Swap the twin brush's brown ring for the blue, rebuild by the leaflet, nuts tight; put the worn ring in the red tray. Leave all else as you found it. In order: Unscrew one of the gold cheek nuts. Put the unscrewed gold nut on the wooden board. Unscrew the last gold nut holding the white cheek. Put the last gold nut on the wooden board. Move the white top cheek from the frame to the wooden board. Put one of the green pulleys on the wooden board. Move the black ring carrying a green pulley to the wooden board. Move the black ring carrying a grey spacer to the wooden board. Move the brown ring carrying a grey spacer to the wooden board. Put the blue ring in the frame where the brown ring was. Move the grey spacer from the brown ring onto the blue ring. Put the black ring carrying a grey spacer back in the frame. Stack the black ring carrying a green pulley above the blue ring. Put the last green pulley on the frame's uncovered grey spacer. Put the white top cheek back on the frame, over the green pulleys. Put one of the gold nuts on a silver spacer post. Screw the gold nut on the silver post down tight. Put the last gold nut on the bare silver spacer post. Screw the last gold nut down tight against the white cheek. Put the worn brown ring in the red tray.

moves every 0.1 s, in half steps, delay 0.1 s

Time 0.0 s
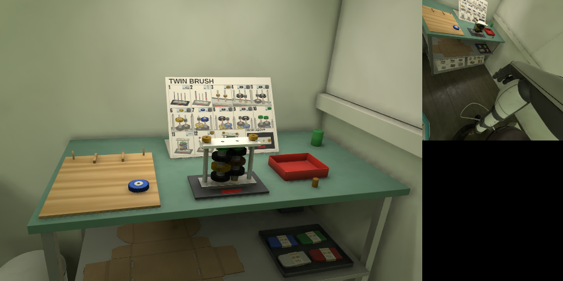C521 R445544252500600500569500573136t521485675i530648677m506649678r482650673l460647646e327467251

hold
B502500500
B508499500
B516497500
R503500503 B523495500
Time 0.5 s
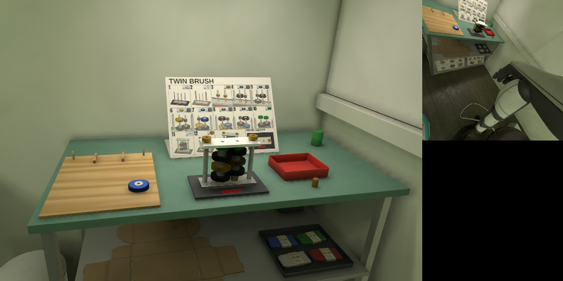C521 R446544254500600500569500573136t521484675i530648677m506649678r482650673l460647646e328467252

B531494500
B538493500
B545492500
B551491499
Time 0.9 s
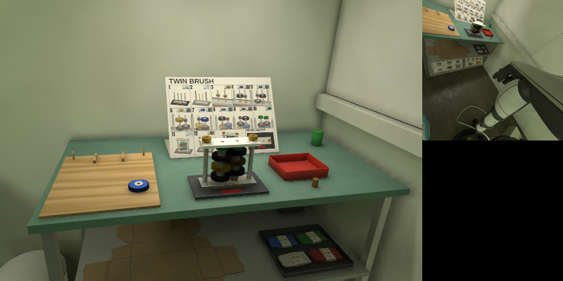C521 R458544262500600500569500573136t521484675i530648677m506649678r482650673l460647646e339467260

B556489499
B559489500
R500500500 B563488500
B566488500
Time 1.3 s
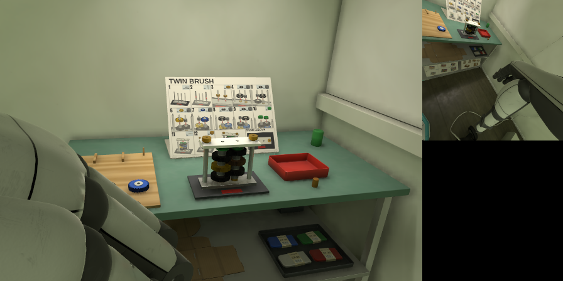C521 R479544277500600500569500572136t521484675i530648677m506649678r482650673l460647646e358467274

B568487500
B570487499
B569488499
B568488500
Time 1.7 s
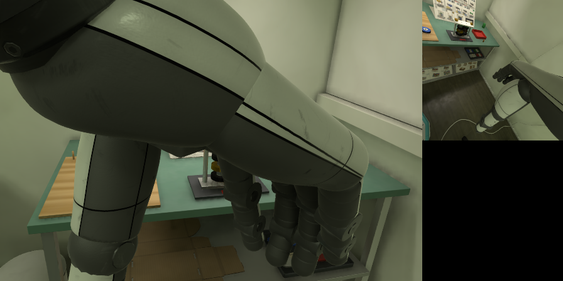C521 R504544295500600500569500572136t521484675i530648677m506649678r482650673l460647646e383467292

B567488500
B566487500
B562488499
B558489499
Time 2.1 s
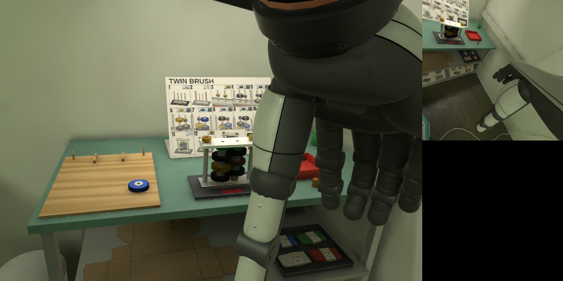C521 R528544312500600500569500572136t521484675i530648677m506649678r482650673l460647646e407467309

B551491500
B546492500
B541492500
B534493500
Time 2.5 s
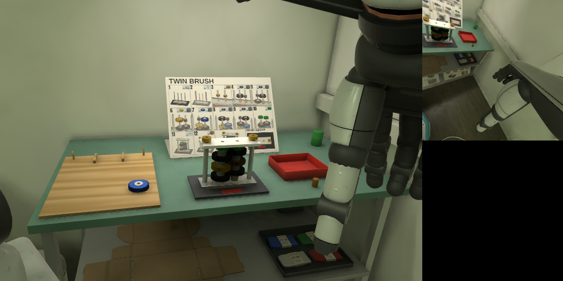C521 R546544325499600500569500572136t521484675i530648677m506649678r482650673l460647646e426467323

B526495500
B518497500
B511498500
hold
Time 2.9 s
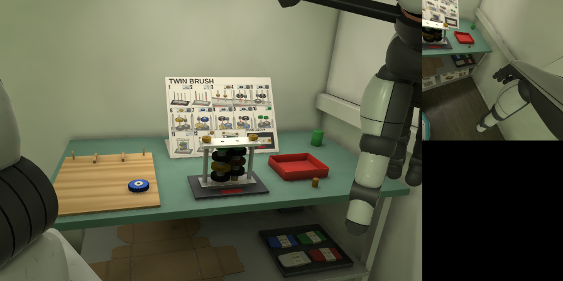C521 R555544331499600500569501572136t521484675i530648677m506649678r482650673l460647646e437467331

hold
hold
hold
hold
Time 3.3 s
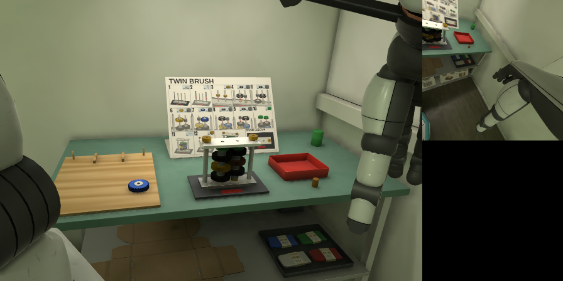C521 R555544332500600500569500572136t521484675i530648677m506649678r482650673l460647646e437467331

hold
Ri501500500r500495501
Ri502500500m501500500r500467498l502482507
Ri503500500m502500500r502419471l506440504
Rm503500500r503417436l510412472
Rr503448427l508431436
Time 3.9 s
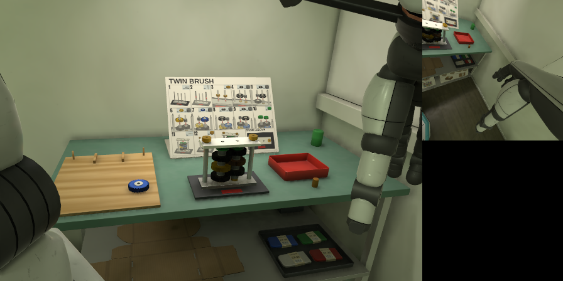C521 R555544332500600500569500572136t521485675i532648677m507649678r483609669l462623654e437467331

Ri501500500r501486452l503470440
Rr501499482l501498469
Rr500501495l500502490
R498500510500498500500t500503501i500493501m500496500r500500498l501501495
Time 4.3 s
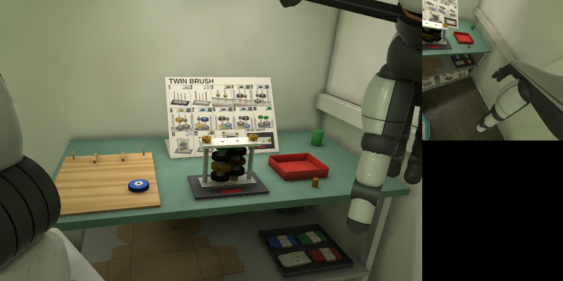C521 R555544332500600500569500572136t521484675i534648677m509649678r485557596l469555590e437467331

R493500539500492500500t500509501i500488501m500491500
R489502570500484500500t500511501i500486500m500488500
R486504593500480500500t500511500i500489500m500488500
R484506603501478499500t500511500i500489500m500488500
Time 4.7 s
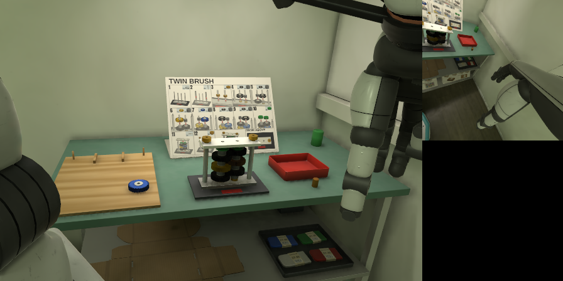C521 R554544340500600500564500576124t521493677i533636678m509641678r485557594l470555585e436467331

R484506603501476499500t500513500i500487500m500488500
R484506606501476499500t500514500i500488500m500488500
R484508606503478500500t500512500i500488500m500488500
R484508608503478500500t500511500i500488500m500488500
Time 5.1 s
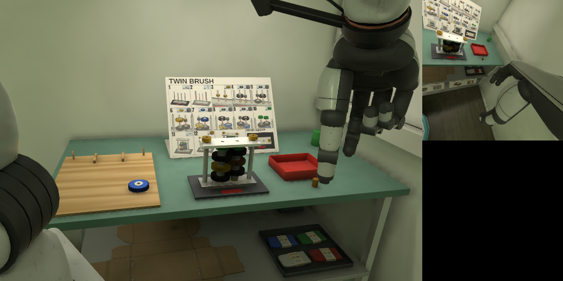C521 R551546362500600498550501587094t521508677i533620678m509625678r485557594l470555585e436467331

R485508604503476500500t500511500i500488500m500488500
R484508606504476499500t500510500i500488500m500488500
R484510606504478499500t500510500i500488500m500488500
R484510608504476502500t500509500i500495500m500488500
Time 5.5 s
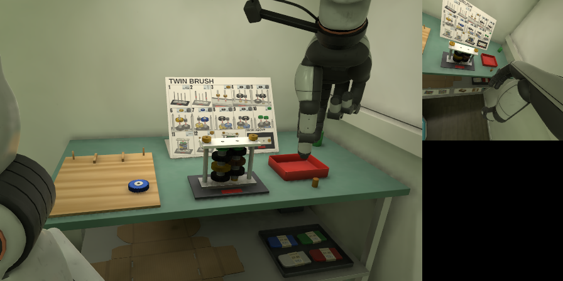C521 R547548385500600498534502594065t521521677i533606678m509610678r485557594l470555585e441467331

R485512607504476502500t500510500i500495500m500495500
R485510607504478499500t500509500m500495500
R485510604504478499500t500506499i500493499m500496499r500501499l500500499
R484510606504476499500t500499500i500499500m500499500
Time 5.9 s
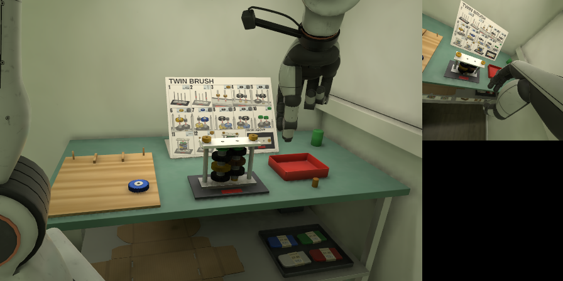C521 R544550409500600498517502599044t521533677i533598678m509600678r485557594l470555585e450468336

R484514606504476502500t500502500i500499500m500499500
R485514604504478502500t501518496i499493498m500492497r500500497l501500498
R487516603504478499500t500502500i500502500m500499500r500500501l501500500
R484516603504478499500
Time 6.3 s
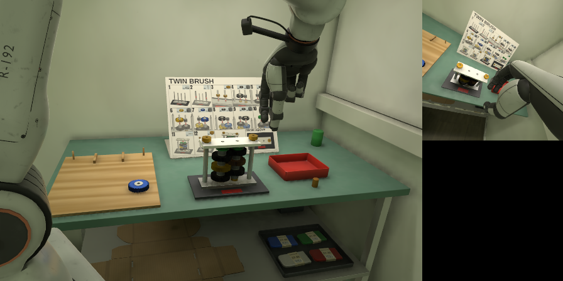C521 R541553432500600498499502600035t522539676i533594678m509596677r486557593l469556584e461471345

R482522601503478500500r500500502
R486530596503480500500l500500501
R489540576506484500500
R493542551506488500500
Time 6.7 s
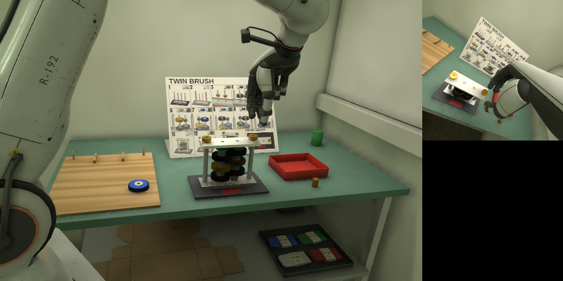C521 R537559455500600498482502598039t521536676i533597678m509597678r486557594l470556584e471477358

R496524523
R501506504
hold
hold
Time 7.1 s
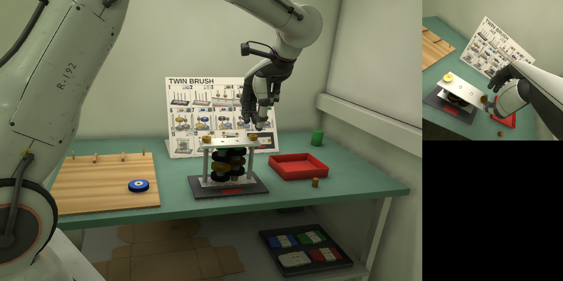C521 R536564462500600499476501597039t521536676i533597678m509597678r486557594l469555585e474481363

hold
hold
R499496496
hold
R500496497
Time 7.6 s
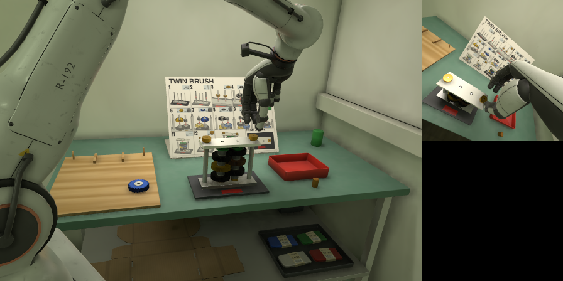C521 R536564462500600500477500597039t521536676i533597678m509597678r486557594l469555585e474480362

hold
R500498497
R499498499
R481496515
R456496541
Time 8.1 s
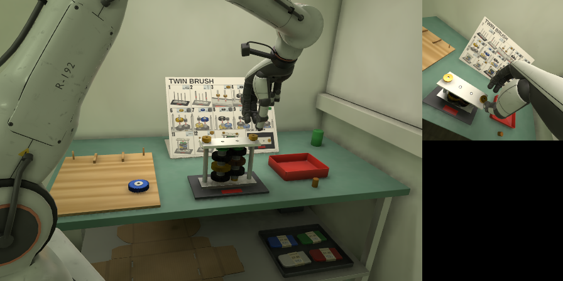C521 R537564461500600500477500597039t521536676i533597678m509597678r486557594l469555585e474480362

R450514546
R461536537
R478544518500500500500
R493532504
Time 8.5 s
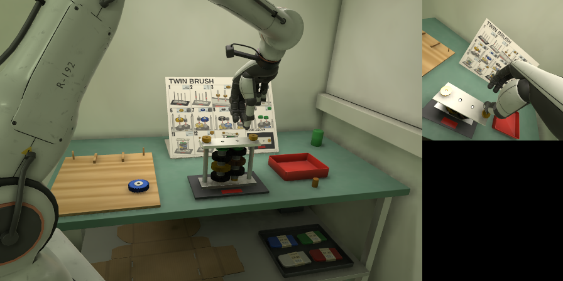C521 R528568470500600500477500597039t521536676i533597678m509597678r486557594l469555585e472481366

R499514499
R500504497
hold
hold
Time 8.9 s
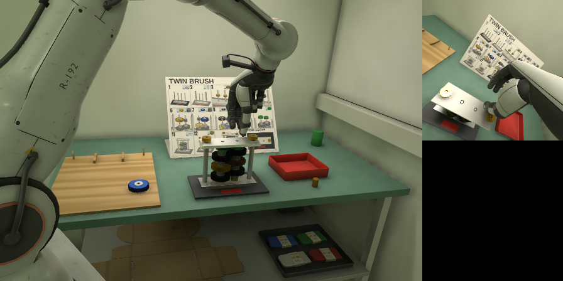C521 R527572471500600500477500597039t521536676i533597678m509597678r486557594l469555585e472482367

hold
R499500496
R500506497
R499508499
R499510499
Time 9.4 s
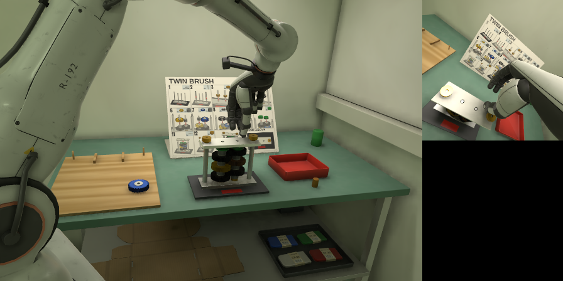C521 R527574471500600500477500597039t521536676i533597678m509597678r486557594l469555585e472482367

R499508499
R500498497
hold
hold
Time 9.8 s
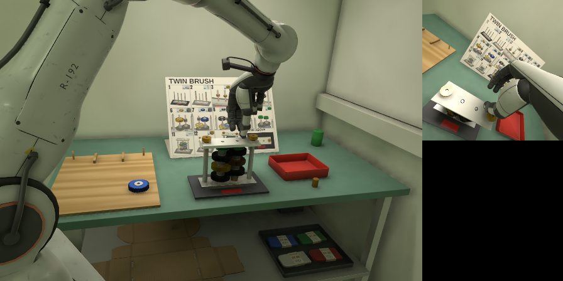C521 R527574471500600499477501597039t521536676i533597678m509597678r486557594l469555585e472482367

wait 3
R500498497t500499501
R504498493
R506496489
R507498488
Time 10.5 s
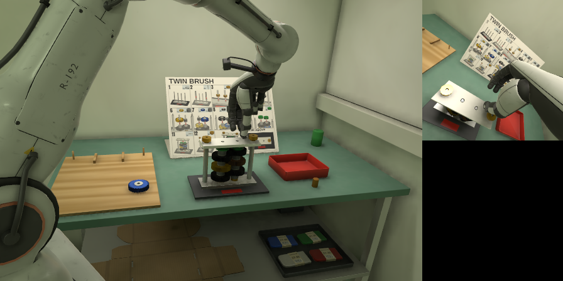C521 R528574470500600500477500597039t521536677i533597678m509597678r486557594l469555585e472482367

R506498489
R507496490
R509496489
R509496489t498498499
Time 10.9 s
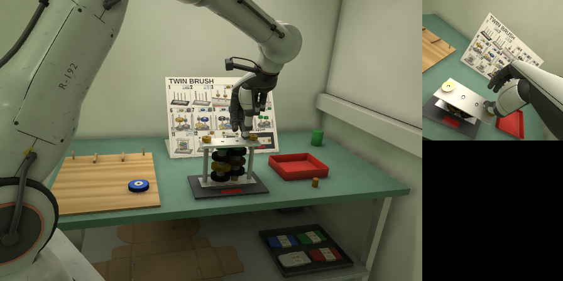C521 R529574469500600500477500597038t524537677i533597678m509597678r486557594l469555585e473481366

R510496488t496497499
R512498489
R513498488t494494501
R513498488t492493501
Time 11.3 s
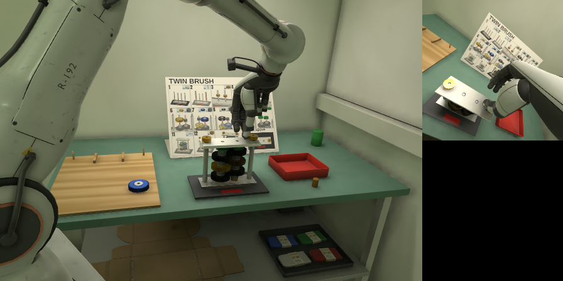C521 R530573467499600500477500597036t526540675i533597678m509597678r486557594l469555585e473481365

R515498486t491492501
R516498488t489492501
R517498492t488494500
R516498496t489499500
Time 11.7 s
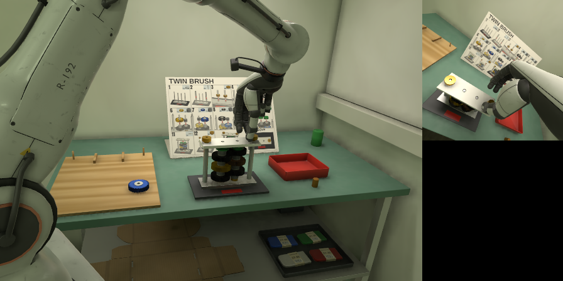C521 R532573465500600500477500597046t524530677i533597678m509597678r486557594l469555585e473481364

R513498499t492504499
R511498500t497506499
R510498502t500507499
R507498504t502508499
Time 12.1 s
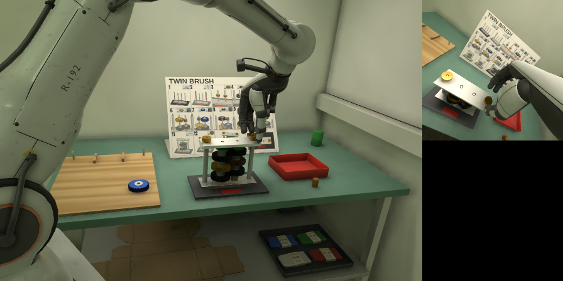C521 R535573464500600500477500597046t514529677i533597678m509597678r486557594l469555585e475482365

R508498506t504508499
R507498507t505509499
R504498507t506509499
R500498511t506509499
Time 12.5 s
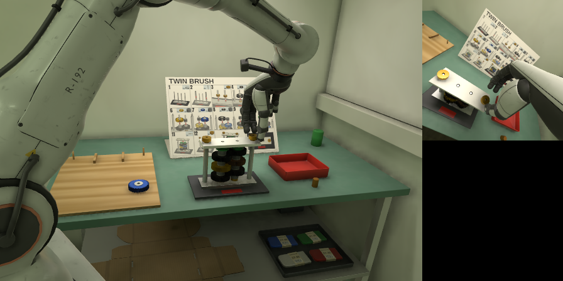C521 R537573466500600500477500597044t516532677i533597678m509597678r486557594l469555585e477484366

R498498513t506510499
R497498514t507511499
R494498514
R490498512t508511499
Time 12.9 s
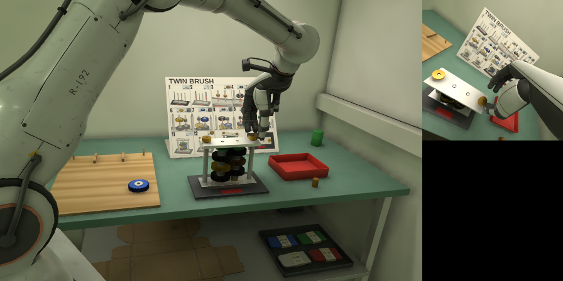C521 R539573468500600500476500597042t517534677i533597678m509597678r486557594l469555585e478485368

R488498511t509509499
R488496511t510507499
R488498511t510503500
R490500510t509499501
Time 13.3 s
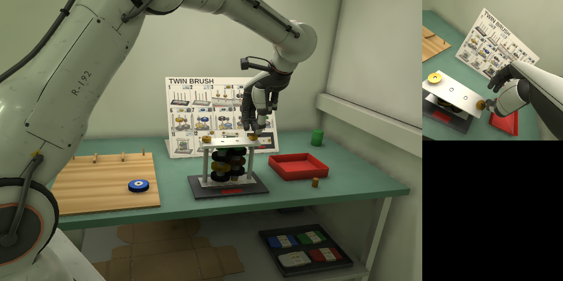C521 R538573471500600500476500597031t521544675i533597678m509597678r486557594l469555585e478486369

R489502505t508496501
R486500502t506494501
R487498501t502492501
R487498501t500491501
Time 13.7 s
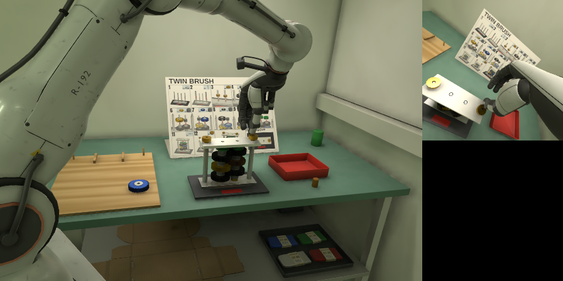C521 R535573473500600500476500597032t527543676i533597678m509597678r486557594l469555585e477486370

R487500501t498491501
R489500500t497491501
R489500497t497492501
R490500493t497493501
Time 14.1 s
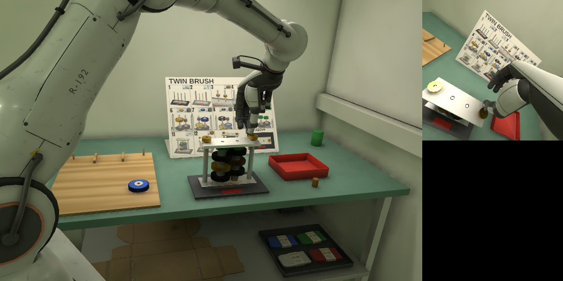C521 R533573473500600500477500597037t524538676i533597678m509597678r486557594l469555585e476485370

R490500490t498493501
R491500487t498492502
R492500486
R493502484t499491502
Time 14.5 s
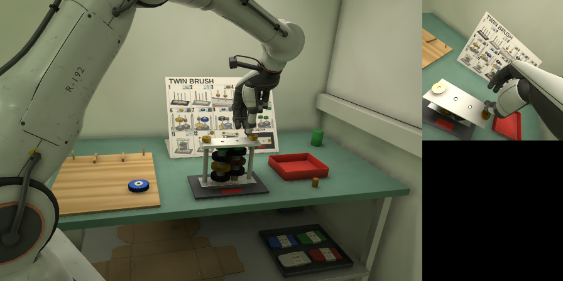C521 R531573472500600500477500597037t521539676i533597678m509597678r486557594l469555585e475484368

R493502484t500489502
R496500484t501487502
R501500483t501485502
R505500482t499485502
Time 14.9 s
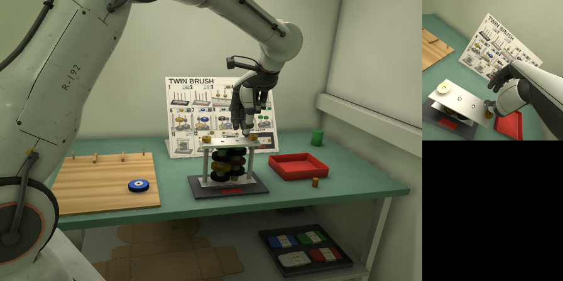C521 R529573471500600500477500597037t524539677i533597678m509597678r486557594l469555585e473482367

R508500482t495488501
R506500483t493490500
R508500485t492493500
R509500486t492497499
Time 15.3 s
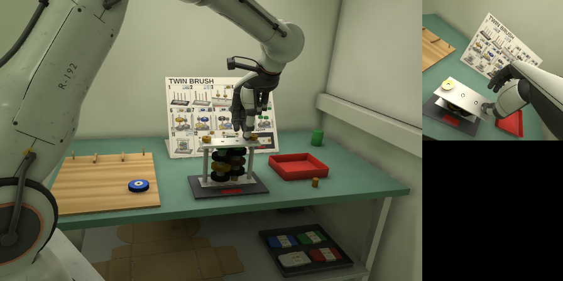C521 R530573467500600500477500597048t525528678i533597678m509597678r486557594l469555585e473481365

R510498488t492501499
R509496489t492505499
R509496489t493508499
R510496493t495510499
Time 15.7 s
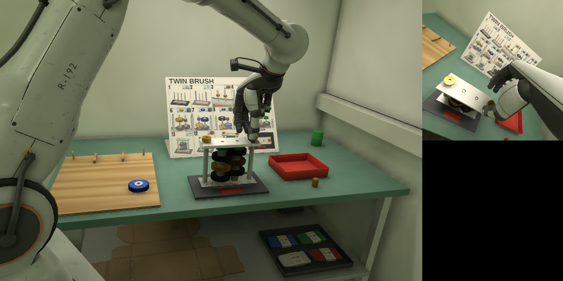C521 R532573465500600500477500597050t519525677i533597678m509597678r486557594l469555585e473481364

R511498498t497510499
R511498498t498511499
R510496499t499512499
R510496502t499513498
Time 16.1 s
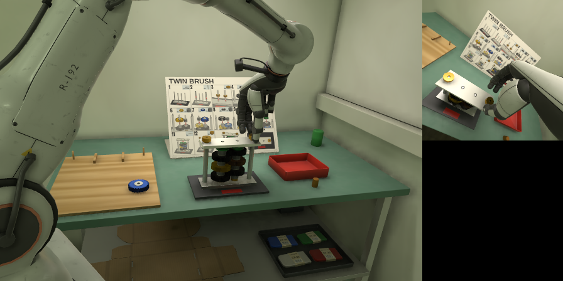C521 R534573464500600500477500597046t519529677i533597678m509597678r486557594l469555585e474482364

R510498507t499513498
R508498509t500513498
R507498510t501514497
R504496510t503514497
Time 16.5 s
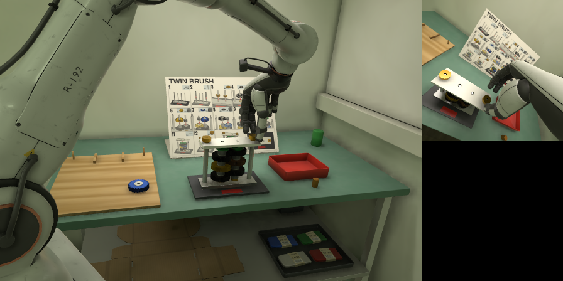C521 R537573465500600500477500597044t517532677i533597678m509597678r486557594l469555585e476483365

R500496511t504514497
R495496513t506512498
R495498513t507511498
R494496514t509510499
